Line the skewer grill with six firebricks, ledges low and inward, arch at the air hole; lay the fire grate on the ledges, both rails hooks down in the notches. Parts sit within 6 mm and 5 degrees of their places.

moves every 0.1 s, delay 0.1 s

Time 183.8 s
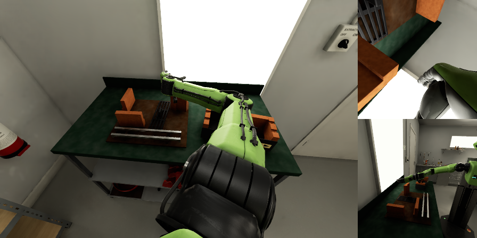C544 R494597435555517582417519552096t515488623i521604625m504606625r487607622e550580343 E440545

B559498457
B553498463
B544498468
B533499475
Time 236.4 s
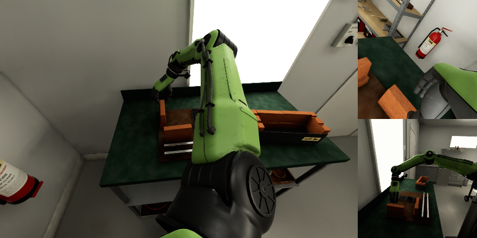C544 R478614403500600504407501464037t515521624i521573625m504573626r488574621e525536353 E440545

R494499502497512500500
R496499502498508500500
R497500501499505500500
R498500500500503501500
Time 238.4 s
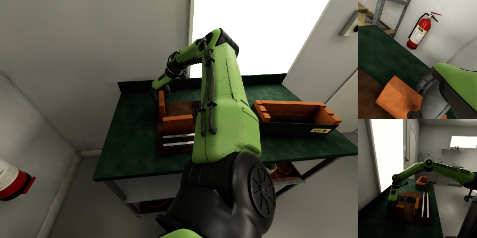C544 R475614404500600500402500481037t515521624i521573625m504573626r488574621e525536353 E440545

Ri500498500m500498500
Rt500503501i500495500m500495500r500496500
Rm500495500
Rt500504500i500495500m500495500r500496500
Rt500506500i500495500m500495500r500496500
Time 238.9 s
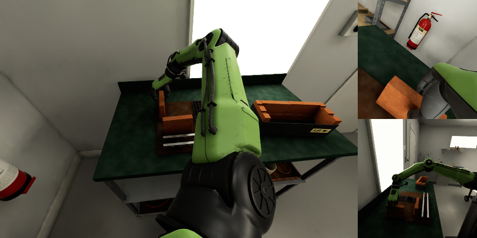C544 R475614404500600500402500481030t515523625i521569625m504568626r488570621e526536352 E440545

Ri500495500m500495500r500496501
Rt500505500i500495500m500494500r500496500
Rt500499500i500499500m500494500r500495500
Rt500508498i500495499m500498499r500492500
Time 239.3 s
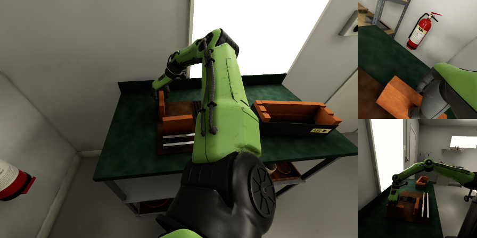C544 R475614404500600500402500481022t515527625i521565626m504563626r488566621e526536353 E440545

Rt502521493i500489496m500496497
Rt503532488i500484494m500493496
Rt503532487i499484494m500492496r501495498
Ri499483494m500491497r501494498
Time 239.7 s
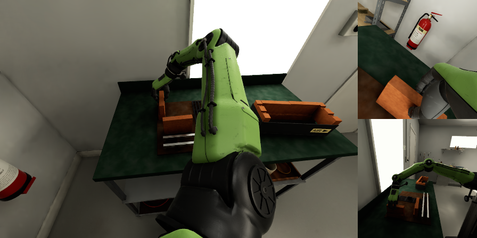C544 R475614404500600500402500481019t516529624i521563625m504562625r487561622e525536352 E440545

Rt502531488
hold
hold
hold
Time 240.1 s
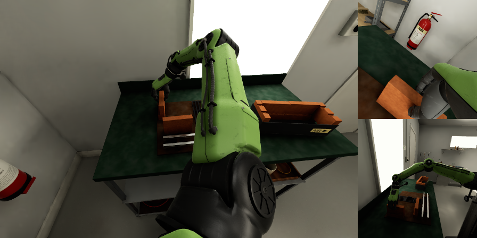C544 R475614404500600500402500481019t516529624i521563625m504562625r488560622e525536352 E440545

hold
Rt503531488i500487496m501492496
hold
Rt502531488
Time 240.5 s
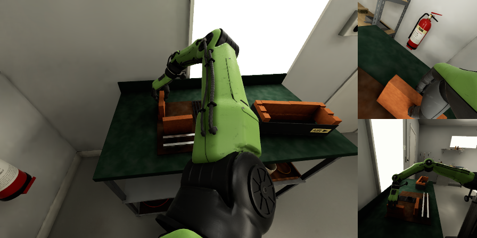C544 R475614404500600500402500481019t517529624i521564625m504562625r488560622e525536352 E440545

Rt501530488i499486495
Rt499530488
hold
hold
hold
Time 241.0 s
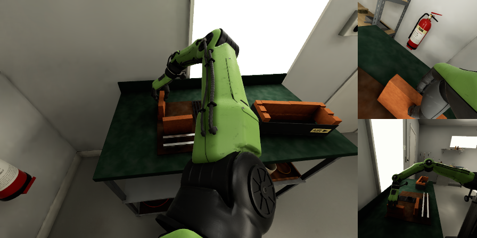C544 R475614404500600500402500481019t517529624i520564625m504562625r488560622e526536352 E440545

hold
R500498500
R500495500e500494500
R500489500e500489500
R500483499e500483500
R500477498e500480500
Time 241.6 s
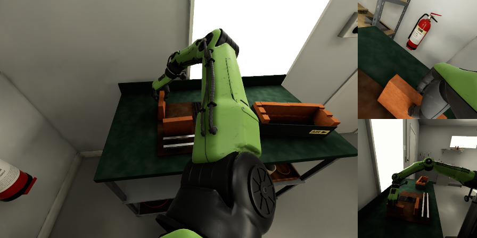C544 R475614404500600500402500481019t517529624i520564625m504562625r488560622e526536352 E440545

R500473499e499477500
R500470499e499476500
R500472499e499477500
R500474499e499477500
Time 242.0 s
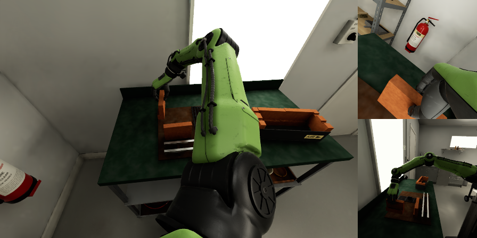C544 R475613404499600499402499481019t517529624i520564625m504562625r488560622e526537352 E440545

R500476499e499478500
R500475499e499477500
R500476498e500478500
R500476498e500478500
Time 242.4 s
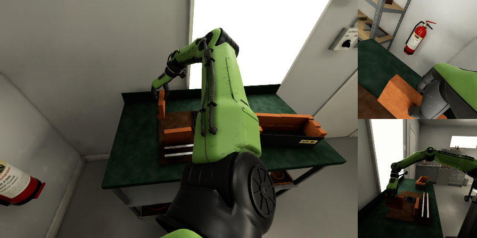C544 R475613404499600499402499481019t517529624i520564625m504562625r488560622e525536352 E440545

R500476498e500478500
R500475499e499478500
R500476499e500478500
R500476499e500478500
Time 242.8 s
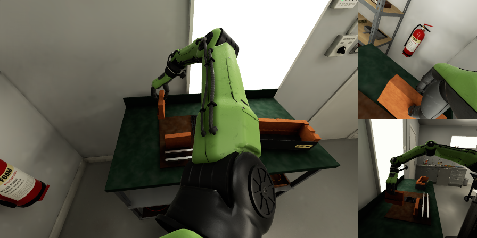C544 R475613404499600499402499481019t517529624i520564625m504562625r488560622e525536352 E440545

R500476498e500478500
R500475499e500478500
R500476499e500478500
R500476499e500478500
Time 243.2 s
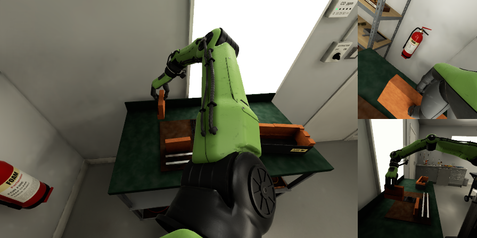C544 R475613404499600499402499481019t517529624i520564625m504562625r488560622e525536352 E440545

R501478498e500478500
R501482498e501479500
R500487499e500485500
R500492499e500494500
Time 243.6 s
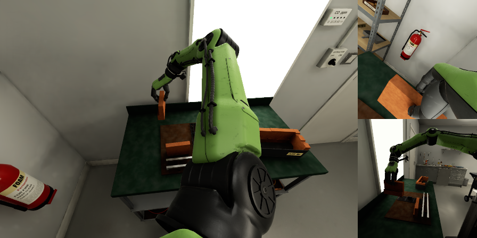C544 R475614403500600500402500481019t517529624i520564625m504562625r488560622e526537352 E440545

hold
hold
hold
hold
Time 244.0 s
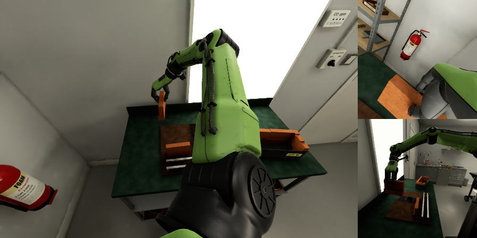C544 R475614403500600500402500481019t517529624i520564625m504562625r488560622e526536352 E440545

hold
B500500497
B500500490
R500498500 B499500478
B498500466
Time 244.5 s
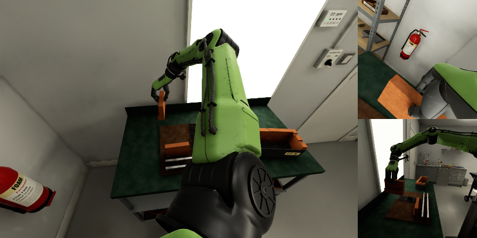C544 R476614403500600500402500481019t517529624i520564625m504562625r488560622e525536352 E440545

R503498500 B498500456
B497500447
B497500438
R501498499 B497500432
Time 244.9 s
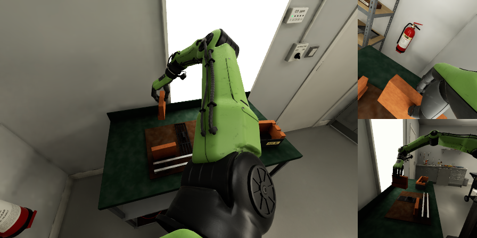C544 R476614404500600500402500481019t517529624i520564625m504562625r488560622e523536353 E440545

B497500427
B496500424
B496500422
R501498499 B496500421
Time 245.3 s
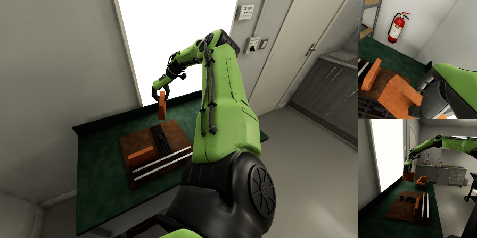C544 R476614404500600500402500481019t517529624i520564625m504562625r488560622e522536353 E440545

R500498499 B496500423
B496500426
B496500431
B497500438
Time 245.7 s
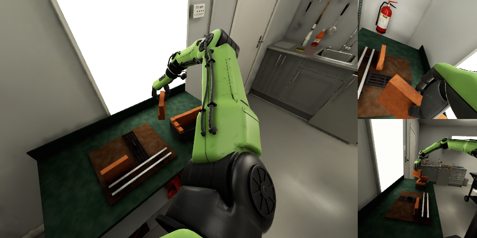C544 R476614404499600500402499481019t517529624i520564625m504562625r488560622e522536353 E440545

B497500447
R498498499 B498500456
B498500466
B499500477
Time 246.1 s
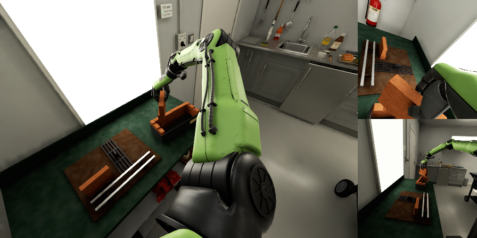C544 R476614404499600500402499481019t517529624i520564625m504562625r488560622e524536353 E440545

R498499499 B499500489
R497499498
hold
hold
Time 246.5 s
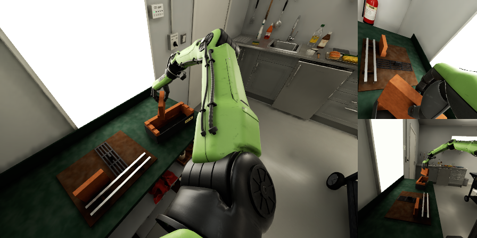C544 R475614403499600500402499481019t517529624i520564625m504562625r488560622e526536352 E440545

R500498500
hold
hold
hold
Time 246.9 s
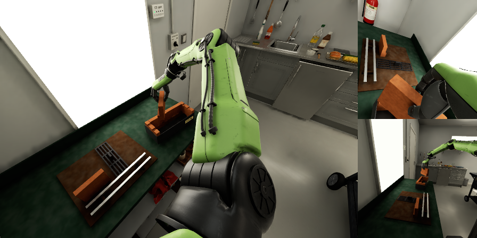C544 R475614404500600500402500481019t517529624i520564625m504562625r488560622e525536352 E440545

R503501503500504500500
R508504508500508500500
R513508513500513500500
R515511516500516500500
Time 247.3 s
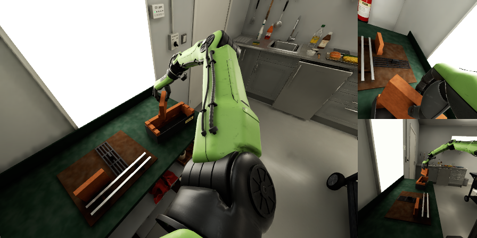C544 R478616406500600500401500489019t517529624i520564625m504562625r488560622e527537352 E440545

R517512517500518500500
R518512517500518500500
R519511516500518500500
R519511516500517500500
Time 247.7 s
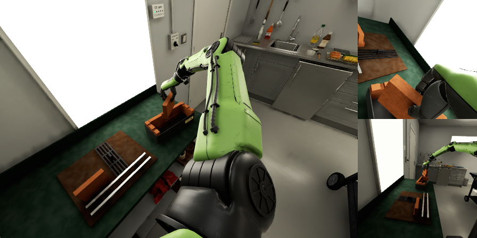C544 R485622413499600499401500516019t517529624i520564625m504562625r488560622e531541352 E440545

R521512515500517500500
R522513515500518500500
R524513515500518500500
R524512513501517500500
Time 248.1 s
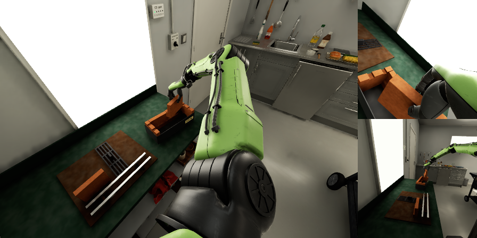C544 R495628420499600499409500542019t517529624i520564625m504562625r488560622e535545352 E440545

R522510510501515500500
R518508508500512500500
R514506506500509500500
R509503504500506500500
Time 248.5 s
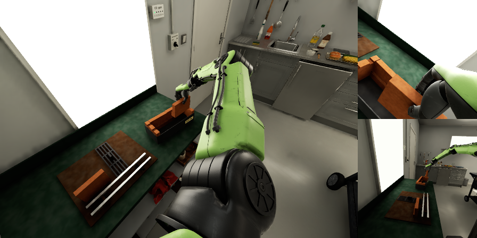C544 R504633424498600499420499560019t517529624i520564625m504562625r488560622e539549351 E440545

R505501502
hold
hold
hold
R499500500500500500500e499503500
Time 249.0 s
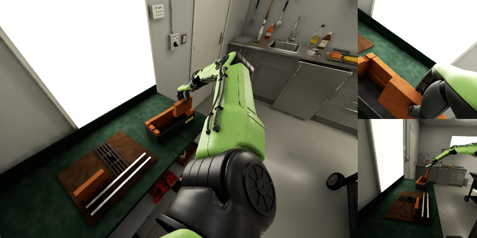C544 R506634425498600499422499563019t517529624i520564625m504562625r488560622e540549351 E440545

R499505500e499508500
R500512500e500515500
R500519500e500519500
R500525500e501522500
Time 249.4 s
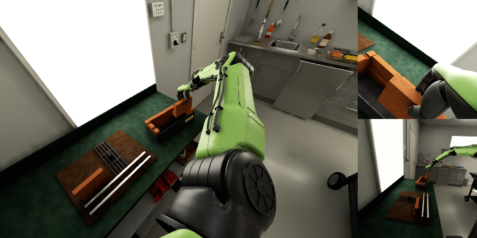C544 R506634425498600499422499563019t517529624i520564625m504562625r488560622e540549351 E440545

R499526500e501523500
R499523501e500522500
R499521501e500522500
R500521501e500522500
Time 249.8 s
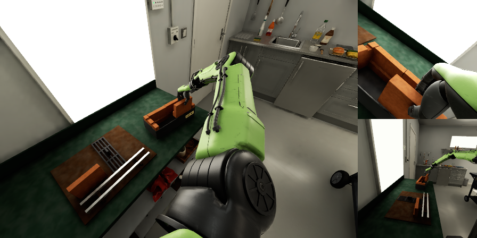C544 R506635425499600500422499563019t517529624i520564625m504562625r488560622e540548351 E440545

R500521501e500522500
R500521501e500522500
R499521501e500522500
R499519501e500521500
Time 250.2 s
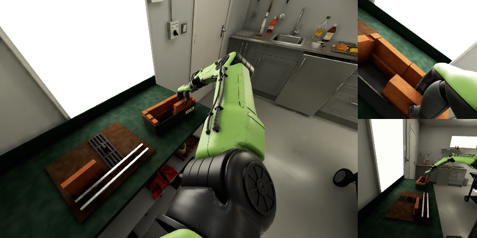C544 R506635425499600500422499563019t517529624i520564625m504562625r488560622e540550351 E440545

R499514501e499520500
R500507501e499512500
hold
hold
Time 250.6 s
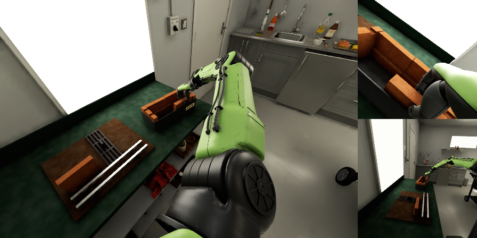C544 R506633425498600499422499563019t517529624i520564625m504562625r488560622e540549351 E440545

hold
hold
hold
R503500498
R505501498500499500500
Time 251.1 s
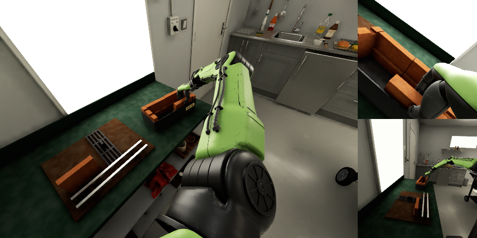C544 R506633425498600499422499563019t517529624i520564625m504562625r488560622e540549351 E440545

R504501498
hold
hold
hold
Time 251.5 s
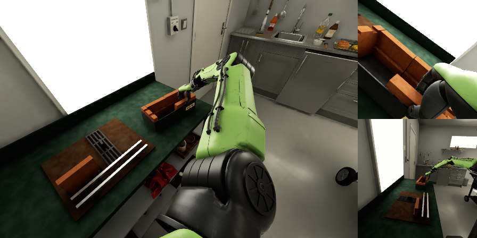C544 R507634425498600499421499562019t517530624i520565625m504563625r488560622e541550351 E440545

hold
R500500499t502522492i500489496m500493497r500496499
Rt500508498i500496499m500498499r500499500
Rt500499500i500501500m500501500r500501500
Rt500498500i500502500m500502500r500502500
Rt500497500i500503500m500503500r500503500
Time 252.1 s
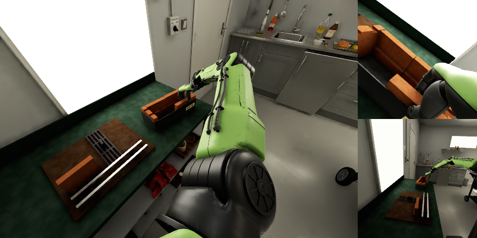C544 R507634425498600499422499562021t517529624i520566626m504564625r487561622e541550351 E440545

Rt500496500i500504500m500504500r500504500
Rt499492500i500508500m500508500r500512499
Rt498494500i501505500r500509499
Ri501502500r500507499
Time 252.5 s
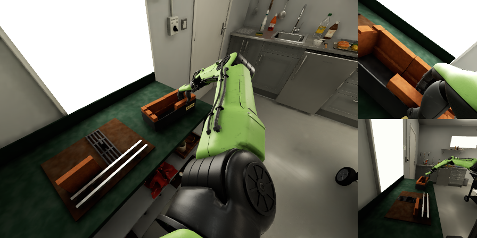C544 R507634425498600499422499562032t517524624i520572626m504569625r487567622e541550351 E440545

Rr500502500
hold
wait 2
R500498500
R500492500e500493500
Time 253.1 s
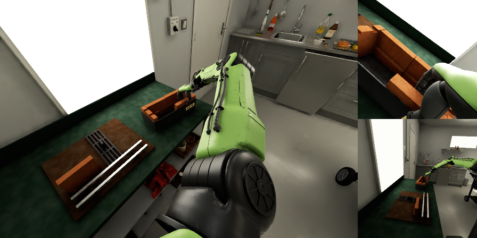C544 R507634425498600499422499562039t515520624i521574626m504573625r487574622e541550351 E440545

R500485500e500484500
R500478499e500479500
R500473498e499477500
R500472499e499477500
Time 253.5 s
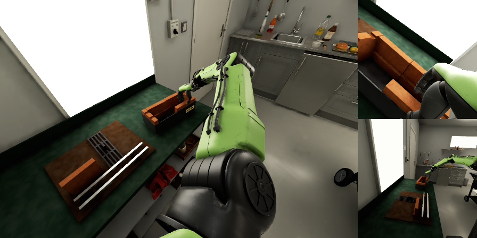C544 R507634425498600499421499562039t515520624i521574626m504573625r487574622e541551351 E440545

R500475499e499478500
R500477499e500478500
R500477498e500478500
R500477498e500478500
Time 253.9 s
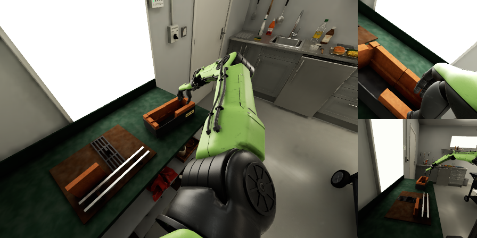C544 R507633425498600499421499562039t515520624i521574626m504573625r487574622e540551351 E440545

R500478498e500478500
R500481498e501479500
R500487499e501483500
Re501492500
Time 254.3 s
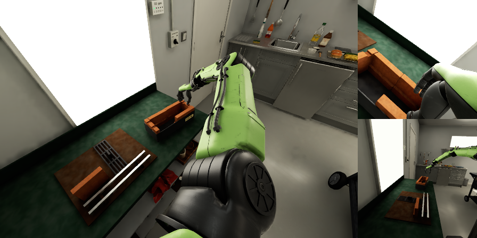C544 R507634425498600499421499562039t515520624i521574626m504573625r487574622e540551351 E440545

hold
hold
R500499500
hold
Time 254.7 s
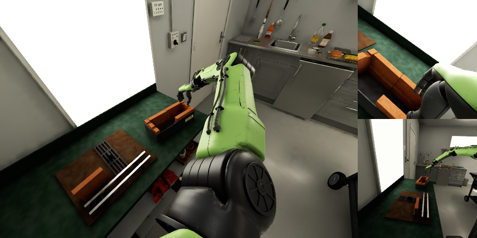C544 R507634425498600499422499562039t515520624i521574626m504573625r487574622e541550351 E440545

B500500501
B501500508
B502500521
R498500500 B504500537
R496500500 B505500550
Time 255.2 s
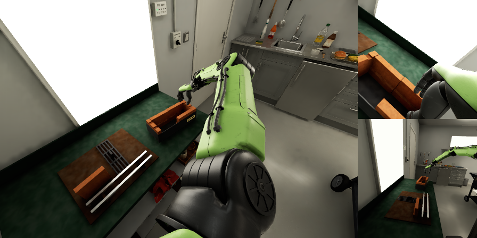C544 R507634425498600499422499562039t515520624i521574626m504573625r487574622e540550351 E440545

R495499500 B506500560
B507500567
B508500571
B508501573
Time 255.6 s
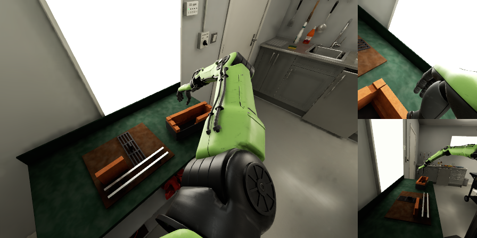C544 R507634425498600499421499562039t515520624i521574626m504573625r487574622e540550351 E440545

B507501573
B507501569
B507500562
B506500553
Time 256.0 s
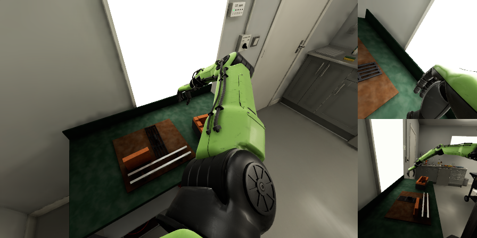C544 R507634425498600499422499562039t515520624i521574626m504573625r487574622e540550351 E440545

B504500541
B503500528
R503499499 B502500513
R504500499
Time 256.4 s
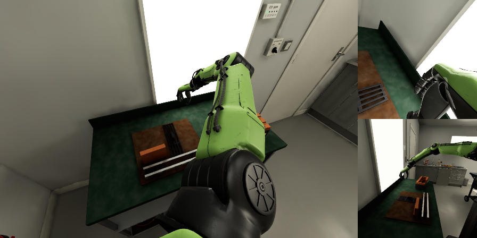C544 R507634425499600499422500562039t515520624i521574626m504573625r487574622e541550351 E440545

hold
R501499500
hold
hold
